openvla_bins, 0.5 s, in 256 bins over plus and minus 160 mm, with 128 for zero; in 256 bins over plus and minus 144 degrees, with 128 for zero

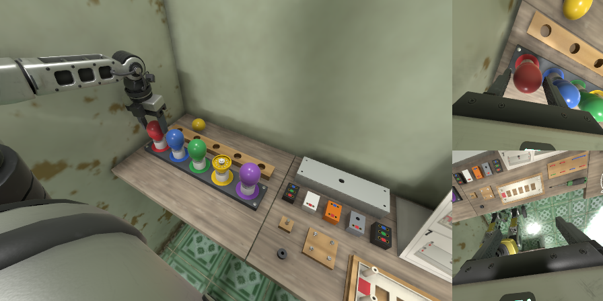R 378 116 34, 0 70 72, 84 39 -38, 110. L -242 -79 621, 2 65 76, 95 22 -22, 66. Base. Head 33 46. Camera 1317, 0 -70 -72

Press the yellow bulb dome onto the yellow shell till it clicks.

128 128 128 128 128 128 255 130 110 114 128 127 127 152 128 128 128 128 128
